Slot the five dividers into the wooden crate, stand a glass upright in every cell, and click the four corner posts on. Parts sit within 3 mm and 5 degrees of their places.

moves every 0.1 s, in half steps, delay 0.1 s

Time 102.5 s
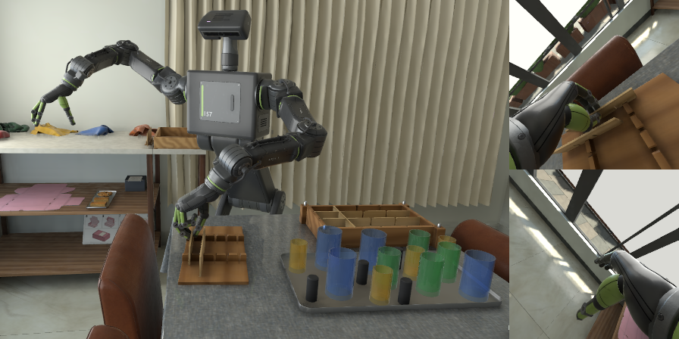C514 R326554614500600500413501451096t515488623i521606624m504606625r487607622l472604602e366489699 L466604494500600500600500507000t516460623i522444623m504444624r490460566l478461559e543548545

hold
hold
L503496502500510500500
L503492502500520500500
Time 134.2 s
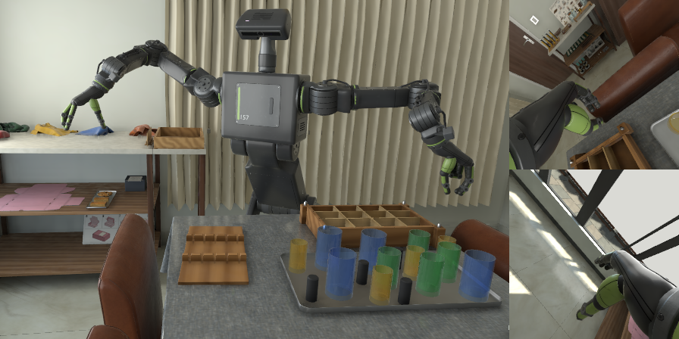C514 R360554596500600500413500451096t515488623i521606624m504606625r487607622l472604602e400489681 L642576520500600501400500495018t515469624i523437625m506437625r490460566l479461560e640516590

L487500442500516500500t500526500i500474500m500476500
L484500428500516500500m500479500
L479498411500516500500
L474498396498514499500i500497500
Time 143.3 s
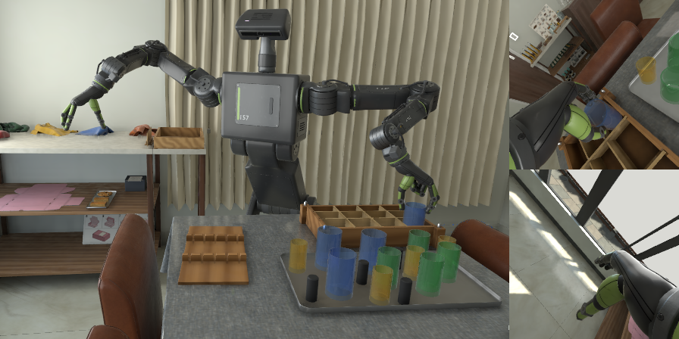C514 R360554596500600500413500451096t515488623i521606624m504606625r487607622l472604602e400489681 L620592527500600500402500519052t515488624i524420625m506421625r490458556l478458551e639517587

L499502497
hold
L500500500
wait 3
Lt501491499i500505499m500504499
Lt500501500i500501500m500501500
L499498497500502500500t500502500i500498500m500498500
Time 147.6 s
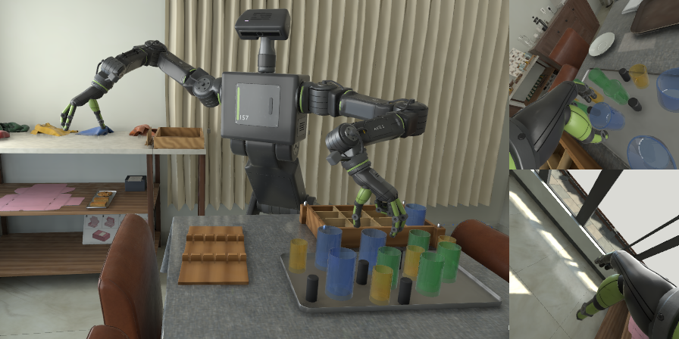C514 R360554596500600500413501451096t515488623i521606624m504606625r487607622l472604602e400489681 L577590478500600501415500552071t515496624i524411625m506410625r490460566l479461560e612530540

L500518500
L500512500
hold
hold
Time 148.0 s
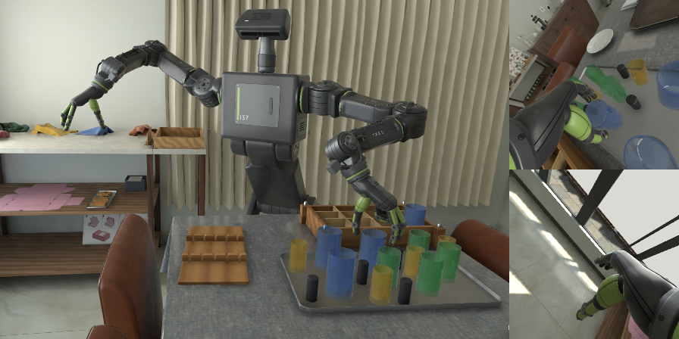C514 R360554596500600500413501451096t515488623i521606624m504606625r487607622l472604602e400489681 L577595478500600501415500552071t515496624i524411625m506410625r490460566l479461560e612532540

hold
Lt500495500i500506500m500505500
hold
Lt500495500i500506500m500505500
Lt500496500i500505500m500505500
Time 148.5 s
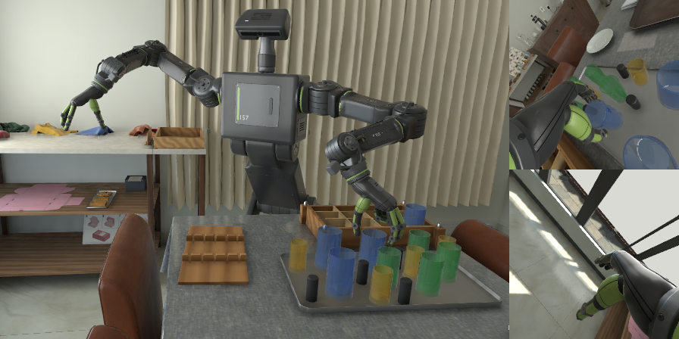C514 R360554596500600500413501451096t515488623i521606624m504606625r487607622l472604602e400489681 L577595478500600501415500552063t515493624i524415625m506414625r490460566l479461560e612532540

Lt500496500i500505500m500505500
Lt500496500i500505500m500505500
Lt500501500i499500500m500505500
Lm500505500
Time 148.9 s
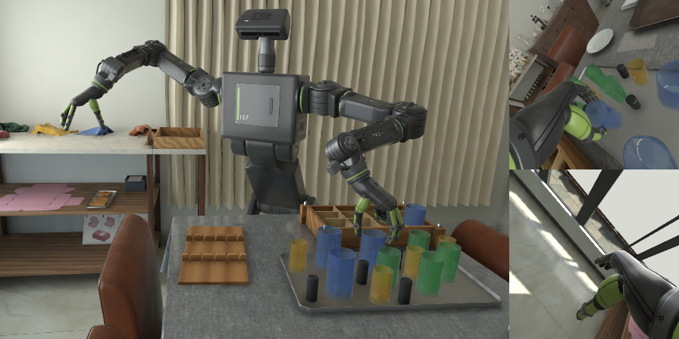C514 R360554596500600500413501451096t515488623i521606624m504606625r487607622l472604602e400489681 L577595478500600501415500552055t515490624i524420625m506421625r490460566l479461560e612532540

Lt500496500i500502500m501500500
Lt500488499i500505500m500502499r500500498l500499498
Lt501481498i500508499m500505498r500500497l501500497
Lt501482498i499509499m500508498r500500497l501500497
L502490501500504500500t502482498i499511499m500509498r500500497l501499497
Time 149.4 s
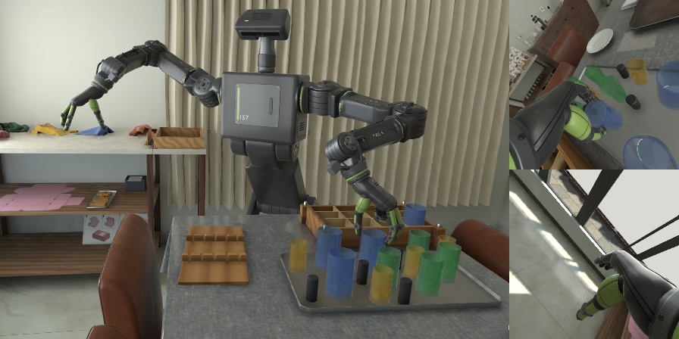C514 R360554596500600500413501451096t515488623i521606624m504606625r487607622l472604602e400489681 L577595478500600501415500552053t515488624i524420625m506421625r490460564l479461558e612532540

L501472503500510500500r500500497l501500497
L505450508500522500500t502481498r500500497l500500498
L510436518500538500500r500500497l500500498
L522432540500546500500
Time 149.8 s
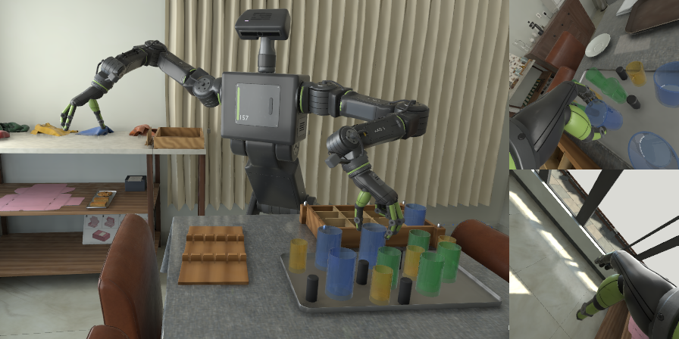C514 R360554596500600501413501451096t515488623i521606624m504606625r487607622l472604602e400489681 L577590478501600501420500559052t515489624i524421625m506422625r491460560l479461554e615530542

L537438569499548502500r500499498l500499498
L550454592499548502500
L558472606500548500500
L560488610502548501500r499499499l500499499e565472658
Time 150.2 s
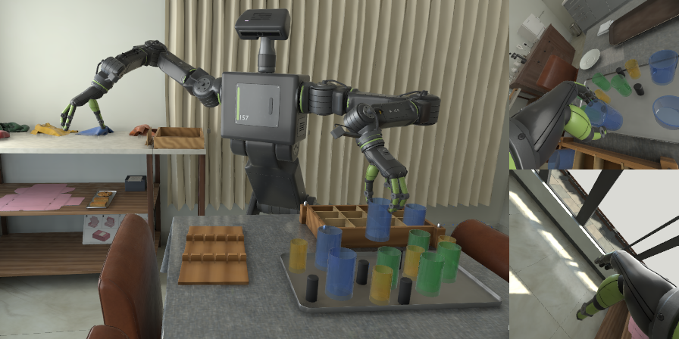C514 R360554596500600500413501451096t515488623i521606624m504606625r487607622l472604602e400489681 L584577491500600500445500584052t515488624i524421625m506422625r491459558l479460552e630524561

L556498605502548501500e547476668
L549502593502548501500
L540506578502548501500r500499499
L532508558500540500500
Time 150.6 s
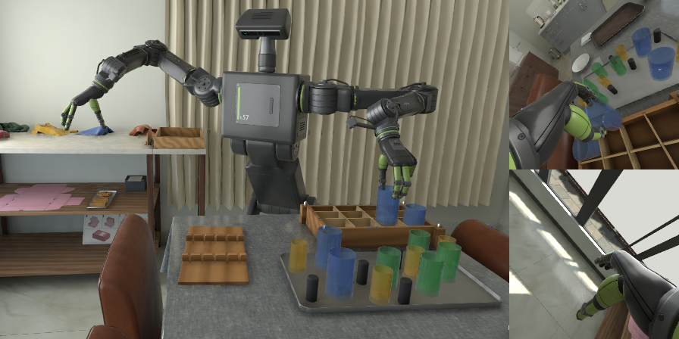C514 R360554596500600500413500451096t515488623i521606624m504606625r487607622l472604602e400488681 L596576514500600501478499598052t515488624i524421625m506422625r490459557l478459551e640518595

L523510538500530500500
L513510520502518501500
L506506506
L502502501
